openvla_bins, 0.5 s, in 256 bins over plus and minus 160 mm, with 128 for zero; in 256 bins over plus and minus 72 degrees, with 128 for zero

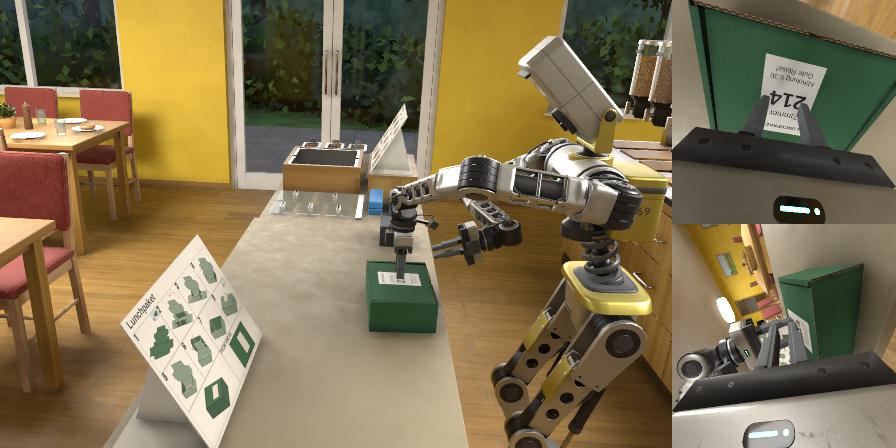R 285 78 1622, -96 25 10, 27 91 32, 13. L 175 127 1576, -3 94 34, -3 34 -94, 40. Base. Camera 762, 3 -94 -34

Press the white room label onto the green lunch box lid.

131 93 173 126 140 121 31 133 123 126 128 128 128 93 128 128 128
